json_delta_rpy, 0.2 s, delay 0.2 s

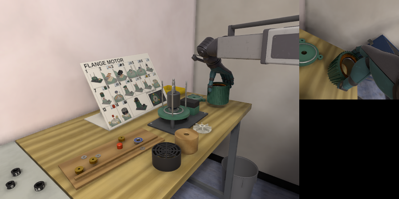R 592 -431 923, 0 0 -100, -34 -94 0, 93, tips 15 -6 123, 22 109 115, 4 106 122, -13 107 119, -28 101 98. Base. Camera 296 501 1194, 58 -74 -33, -80 -60 -4

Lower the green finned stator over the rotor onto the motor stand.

{"arm": {"position": {"x": 4.7, "y": 14.9, "z": 41.1}, "rotation": {"roll": 0.0, "pitch": 0.0, "yaw": 7.7}, "grip": 0.90}}
